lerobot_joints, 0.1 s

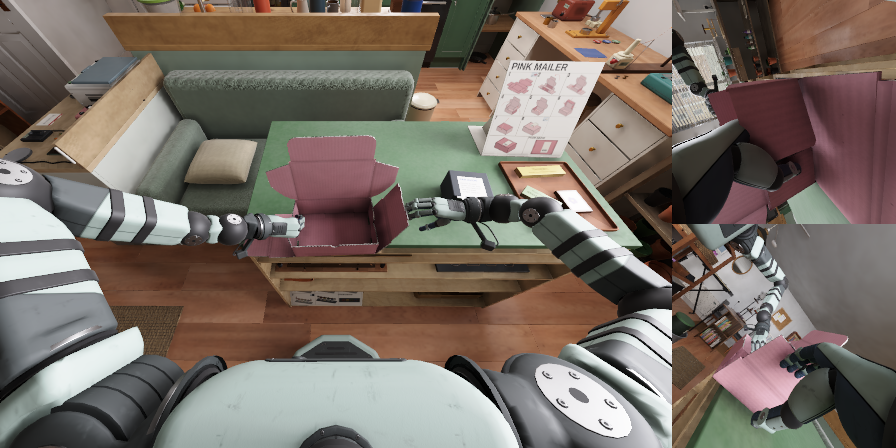R joints 55 70 115 94 35 -56 -132, 443 -212 945, 6 66 -75, 6 74 67, 64, tips 13 2 105, 18 76 105, 4 82 105, -10 82 102. L joints 119 40 19 121 -20 10 -153, 480 120 885, 74 -11 -66, 21 97 7, 0, tips 13 -32 104, 17 -42 104, 4 -40 105, -10 -42 100. Torso joints 723. Base. Head 0 57. Camera 120 -2 1443, 54 0 -84, 0 -100 0
{"right_j1.pos": 54.8, "right_j2.pos": 70.5, "right_j3.pos": 115.5, "right_j4.pos": 93.8, "right_j5.pos": 34.6, "right_j6.pos": -56.2, "right_j7.pos": -132.3, "right_grip.pos": 80, "right_thumb_x.pos": 12.5, "right_thumb_y.pos": 2.3, "right_thumb_z.pos": 104.8, "right_index_x.pos": 17.9, "right_index_y.pos": 76.4, "right_index_z.pos": 105.4, "right_middle_x.pos": 3.7, "right_middle_y.pos": 81.8, "right_middle_z.pos": 105.4, "right_ring_x.pos": -10.4, "right_ring_y.pos": 82.0, "right_ring_z.pos": 102.0, "left_j1.pos": 118.8, "left_j2.pos": 40.1, "left_j3.pos": 18.5, "left_j4.pos": 121.3, "left_j5.pos": -20.2, "left_j6.pos": 9.7, "left_j7.pos": -153.2, "left_grip.pos": 0, "left_thumb_x.pos": 12.7, "left_thumb_y.pos": -31.6, "left_thumb_z.pos": 103.6, "left_index_x.pos": 17.4, "left_index_y.pos": -41.9, "left_index_z.pos": 104.4, "left_middle_x.pos": 3.6, "left_middle_y.pos": -40.2, "left_middle_z.pos": 104.6, "left_ring_x.pos": -10.4, "left_ring_y.pos": -42.4, "left_ring_z.pos": 100.1, "t1.pos": 722.8, "forward.pos": 0.0, "left.pos": 0.0, "turn_left.pos": 0.0, "pan.pos": -0.1, "tilt.pos": 57.3}

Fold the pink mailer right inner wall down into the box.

{"right_j1.pos": 66.5, "right_j2.pos": 63.2, "right_j3.pos": 109.5, "right_j4.pos": 89.6, "right_j5.pos": 45.3, "right_j6.pos": -56.6, "right_j7.pos": -136.1, "right_grip.pos": 64, "right_thumb_x.pos": 12.5, "right_thumb_y.pos": 7.3, "right_thumb_z.pos": 104.8, "right_index_x.pos": 17.9, "right_index_y.pos": 71.4, "right_index_z.pos": 105.4, "right_middle_x.pos": 3.7, "right_middle_y.pos": 70.7, "right_middle_z.pos": 105.4, "right_ring_x.pos": -10.4, "right_ring_y.pos": 72.0, "right_ring_z.pos": 102.0, "left_j1.pos": 118.2, "left_j2.pos": 40.0, "left_j3.pos": 18.6, "left_j4.pos": 121.0, "left_j5.pos": -20.4, "left_j6.pos": 9.7, "left_j7.pos": -153.4, "left_grip.pos": 1, "left_thumb_x.pos": 13.2, "left_thumb_y.pos": -56.9, "left_thumb_z.pos": 91.4, "left_index_x.pos": 16.3, "left_index_y.pos": -26.5, "left_index_z.pos": 95.4, "left_middle_x.pos": 4.4, "left_middle_y.pos": -29.5, "left_middle_z.pos": 98.0, "left_ring_x.pos": -10.4, "left_ring_y.pos": -42.8, "left_ring_z.pos": 100.1, "t1.pos": 722.5, "forward.pos": 0.0, "left.pos": 0.1, "turn_left.pos": 0.0, "pan.pos": -0.1, "tilt.pos": 57.2}
